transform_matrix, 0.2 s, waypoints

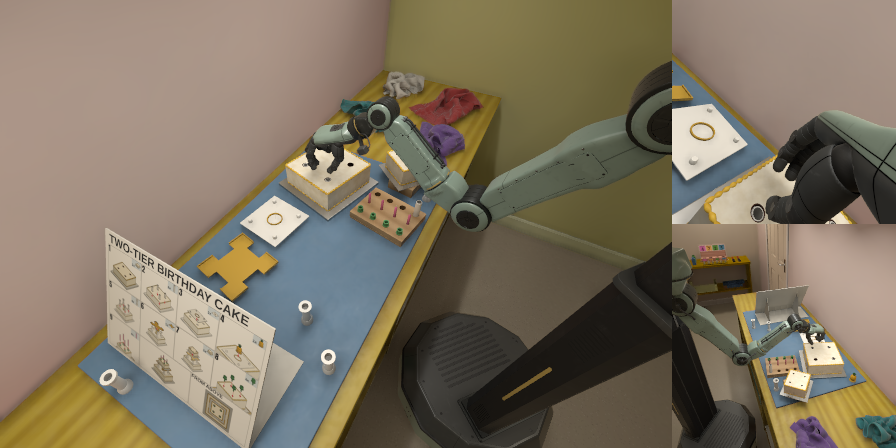R 593 419 153, 13 16 -98, 63 75 20, 30, tips 19 31 149, 31 80 150, 8 80 149, -13 48 80. Base. Camera -168 654 790, 62 -23 -75, -35 -94 -1
matrix: -0.768 0.627 0.132 0.593 0.641 0.752 0.156 0.419 -0.001 0.205 -0.979 0.153; gripper: 0.030; thumb: 0.019 0.031 0.149; index: 0.031 0.080 0.150; middle: 0.008 0.080 0.149; ring: -0.013 0.048 0.080
base: 0.000 0.000 0.000

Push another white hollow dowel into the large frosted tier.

matrix: -0.768 0.622 0.155 0.595 0.641 0.747 0.179 0.421 -0.004 0.237 -0.972 0.145; thumb: 0.019 0.032 0.148; index: 0.031 0.081 0.150; middle: 0.008 0.081 0.149
